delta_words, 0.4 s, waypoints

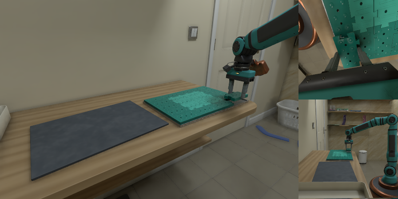R 424 269 745, 0 100 0, -52 0 86, 55. Camera 316, -1 36 93, 100 2 0

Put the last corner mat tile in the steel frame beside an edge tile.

R right 1 down 11 close 10
